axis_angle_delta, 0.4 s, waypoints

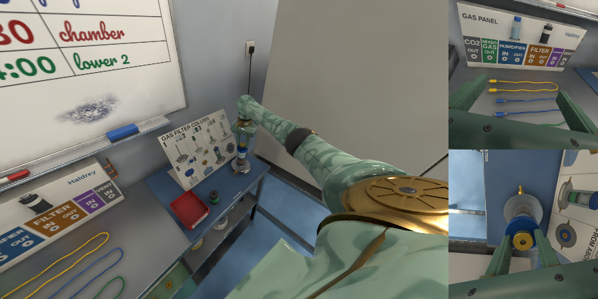R 545 -493 184, 0 0 -100, 89 45 0, 36. L 359 409 211, 94 -12 -31, -12 -99 0, 110. Base. Head -37 40. Camera 116 -51 658, 61 -46 -64, -60 -80 0

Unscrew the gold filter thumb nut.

right position: 0.0 0.0 0.1; rotation: 0.00 0.00 -1.00 50.3
left position: 0.0 0.0 0.0
base: 0.0 0.0 0.0
